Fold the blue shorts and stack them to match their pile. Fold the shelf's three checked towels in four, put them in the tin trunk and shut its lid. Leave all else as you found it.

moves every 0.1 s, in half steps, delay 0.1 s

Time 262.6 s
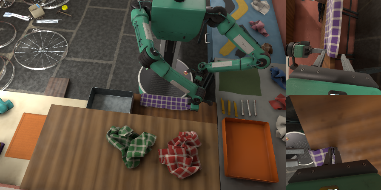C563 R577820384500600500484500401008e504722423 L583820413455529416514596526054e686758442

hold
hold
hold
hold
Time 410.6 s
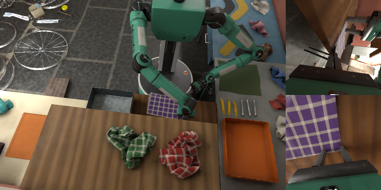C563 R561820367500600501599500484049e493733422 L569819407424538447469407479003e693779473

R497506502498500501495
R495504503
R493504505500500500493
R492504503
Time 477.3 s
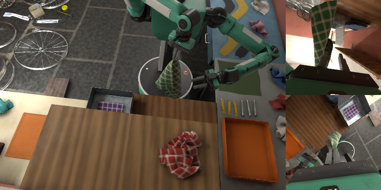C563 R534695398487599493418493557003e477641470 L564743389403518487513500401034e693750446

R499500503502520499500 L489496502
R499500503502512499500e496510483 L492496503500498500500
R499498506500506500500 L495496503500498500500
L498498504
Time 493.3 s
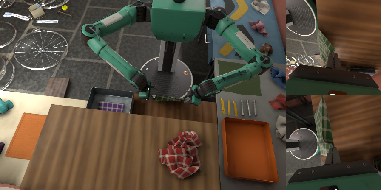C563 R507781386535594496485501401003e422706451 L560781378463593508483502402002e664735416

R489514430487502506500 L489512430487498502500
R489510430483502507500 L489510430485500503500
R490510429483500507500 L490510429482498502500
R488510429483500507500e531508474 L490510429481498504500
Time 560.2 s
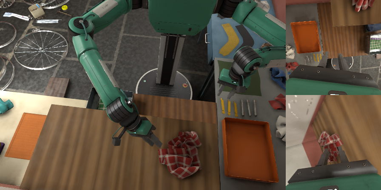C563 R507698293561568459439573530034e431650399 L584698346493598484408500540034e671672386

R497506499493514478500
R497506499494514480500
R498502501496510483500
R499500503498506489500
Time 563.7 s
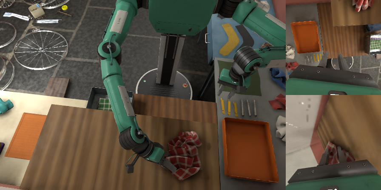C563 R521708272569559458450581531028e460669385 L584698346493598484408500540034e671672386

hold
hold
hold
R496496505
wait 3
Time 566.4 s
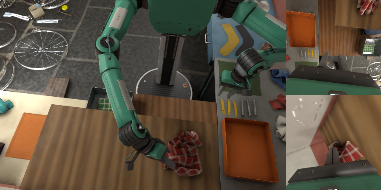C563 R521698273566563459446578532002e458662386 L584698346487599491403489524034e671673386

R496438529507506510500 L496494505516470513500
R495440535507508510500 L495496503516470513500
R494440538507508510500 L495494503516470513500
R496440537507508510500 L495492503515470514500
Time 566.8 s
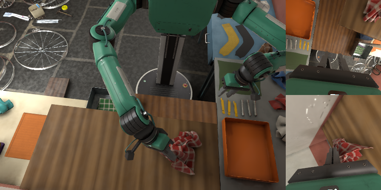C563 R520685279560569459443572539002e455649389 L583697347478598500402478499034e672674388

R494440538507510510500 L495492503516470516500
R497442538508510509500e502442521 L495494503516472516500
R495442539508510509500 L495494503516472513500
R495444542508512509500 L495492503516470513500
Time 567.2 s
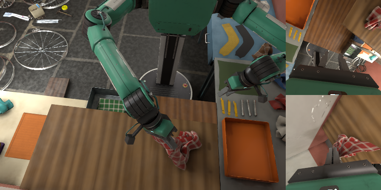C563 R520672286552575459441566547002e452636393 L582696347467594505408469475034e674676390

R493448546508514509500 L494492502516470513500
R492448549510516510500 L494492502515470514500
R493450551510516510500 L494492502515470514500
R496450551511516509500 L497492502517472515500e510504510
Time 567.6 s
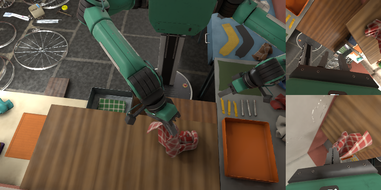C563 R519661295542581459442559557002e451623399 L581695347457590507420465452034e677678392

R493452551511518509500 L498492504518476516500e511504512
R493450551511518509500 L497490502522480519500e511508512
R494454552511516509500 L496490505523482520500
R497456556511518509500 L496488505523482520500
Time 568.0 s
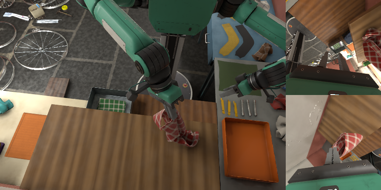C563 R518651306531587461447550568002e452611406 L581693347444582512434465433034e680679395

R499464559514518510500 L498488504523484520500
R501468565517520510500 L498486504525484522500
R502470567518520509500 L498488504525484522500
R502470567517520508500 L498486504525484522500
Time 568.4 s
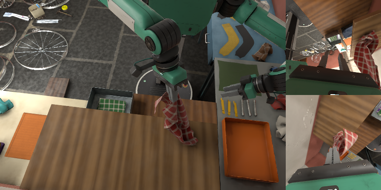C563 R518644318519592467454539580002e455601413 L581691347430569518449470420034e682681398

R503470568517520508500 L498486504523484520500
R503472568518518509500e529470524 L497488502523484520500
R504480570518518509500 L498486501525482522500
R507490570517516508500 L498486501525482522500
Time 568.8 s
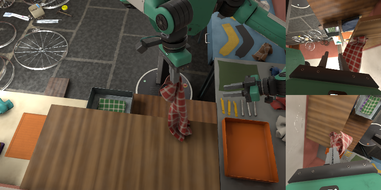C563 R520638332510597477465525590002e459594420 L581689347418554520464479409034e685684402

R508496572518516505500 L498486501523484520500
R506496573519516504500 L498486501523484520500
R505496567518514505500 L498488501522486519500
R504498560515512504500 L498490501518488516500
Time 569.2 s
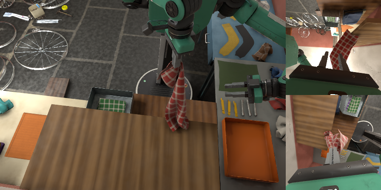C563 R522637347503599489475512596002e461589425 L581686347409537518478492403034e688687407

R504498545511508502500 L498492501513490513500
R503498532508506502500 L499494503511492509500
R500498517
L497496502
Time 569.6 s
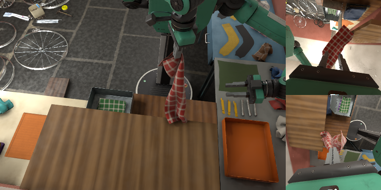C563 R523637355501600496480504598002e462587428 L581685347405528515485500401034e690688410

hold
hold
hold
hold
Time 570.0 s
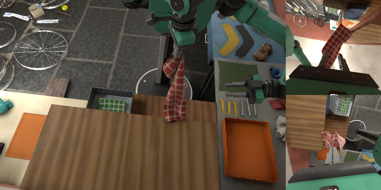C563 R523637355501600496480504598002e462587428 L581685346405528515485500401034e690688410

B498500500
B489500500
B475501500
B460501500
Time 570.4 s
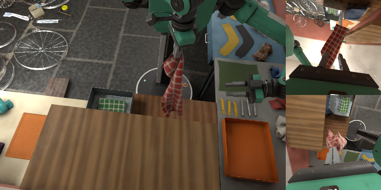C563 R523638356501600497480503598002e462587430 L581685348405528515485501401034e690688412

B449501500
B444501500
B444501500
B450500500
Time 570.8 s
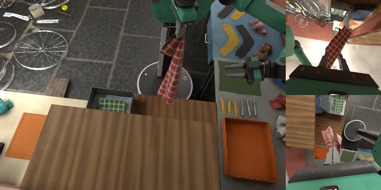C563 R528636381501600496480504598002e465586450 L586684373405528515485500401034e694688432

B461500500
L495504489 B475500500
B490500500
hold
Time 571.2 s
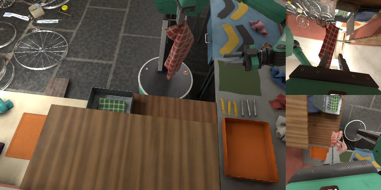C563 R530637395501600496480504598002e469587466 L588684386405528514485500401034e696689448

hold
hold
hold
hold
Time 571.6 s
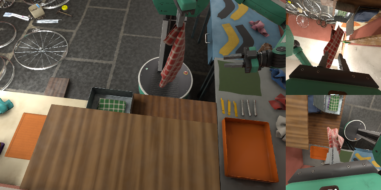C563 R529638392501600497480503598002e469587466 L588685384405528515485500401034e696688449

hold
hold
hold
hold
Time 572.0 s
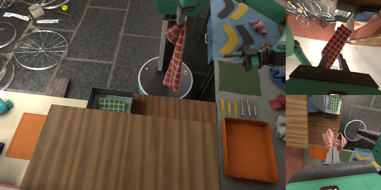C563 R530637394501600496480504598002e469587467 L588685386405528515485500401034e696688449

hold
R498500508 L497500507
R497508507e504514495 L499508506e498512497
R498518504e504526495 L498520504e498524497
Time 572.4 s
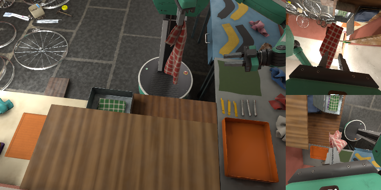C563 R530638394501600496480504598002e468587467 L588685386405528515485500401034e696688449

R497530502e503536493 L498530501e497536495
R498538501e503542493 L498536501e497542495
R497546502e501546494 L498546501e498546497
R498550504e501546494 L498550504e499548498
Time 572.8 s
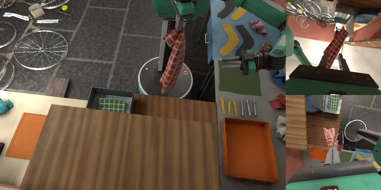C563 R530645394501600496480504598002e468593467 L588693385405528515485500401034e696695449

R496544505e501544494 L498544504e498544497
R498540504e503544493 L498538504e498542497
R498538504e503544493 L498538504e498542497
R498536504e504544495 L498536504e498542497
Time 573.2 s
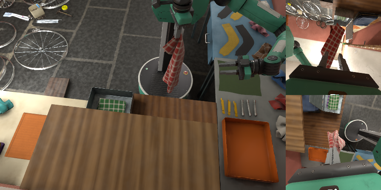C563 R530655394501600496480504598002e468602467 L588703386405528515485500401034e696704449

R497538502e504544495 L497538502e497544495
R498542504e503546493 L497540502e497544495
R498540504e503544493 L499538503e498544497
R498536504e504544495 L499536503e498542497
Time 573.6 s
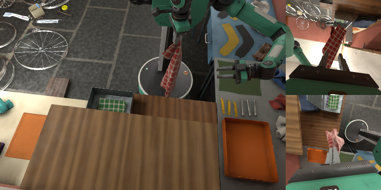C563 R530664394501600496480504598002e468611467 L588712386405528515485500401034e696713449

R498538504e504544495 L498538504e498542497
R498540504e504544495 L497540502e498544497
R497538502e504544495 L497538502e497544495
R497538502e504544495 L498538501e498544497
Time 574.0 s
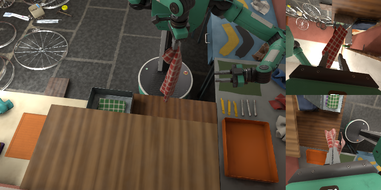C563 R530673394501600496480504598002e468620467 L588721386405528515485500401034e696722449

R498540504e503544493 L498538504e498544497
R498538504e503544493 L498538504e498542497
R498538504e504544495 L498538504e498542497
R498542504e504546495 L499542503e498544497
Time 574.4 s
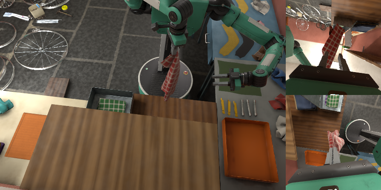C563 R530682394501600496480504598002e468629467 L588729386405528515485500401034e696731449

R498540504e504546495 L498540501e498544497
R497540502e503546493 L498540501e498546497
R498536501e504544495 L498536504e498544497
R498530504e505542497 L498528504e497540495
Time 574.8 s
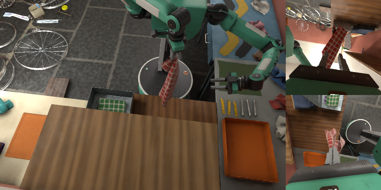C563 R530691394501600496480504598002e468638467 L588739385405528515485500401034e696740449

R498520504e505532497 L498518504e497530495
Re504518495
hold
L498500501
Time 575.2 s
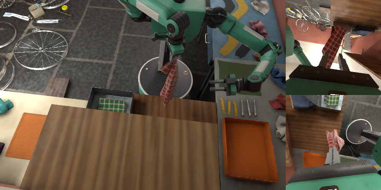C563 R530694394501600496480504598002e469644467 L588742386405528515485500401034e696746449

hold
hold
hold
hold
